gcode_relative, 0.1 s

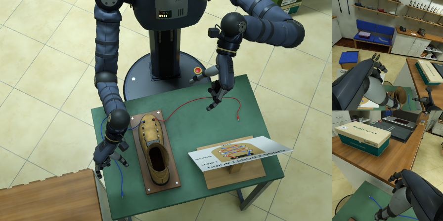R 666 -297 152, 40 21 -89, 26 -96 -11, 61, tips 15 -5 125, 16 97 125, 6 44 74, -10 40 66, -21 39 60. L 575 22 495, 23 -70 -68, -93 -37 7, 59, tips 15 5 125, 15 -92 125, 6 -44 74, -10 -40 66, -22 -39 60. Base. Camera 1085 -153 1589, -40 5 -92, 14 99 -1

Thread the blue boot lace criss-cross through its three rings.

T1 G91 G1 X3.0 Y1.4 Z-7.2 A0.0 B0.0 C0.0 S46.7
T1 M100 (thumb) 0.1 3.4 -1.8
T1 M100 (index) 0.0 -5.8 -5.9
T2 G91 G1 X-5.3 Y-3.2 Z-22.4 A0.7 B-1.5 C-1.5 S45.0
T2 M100 (thumb) 0.1 -3.3 -1.1
T2 M100 (index) 0.5 5.2 -6.6
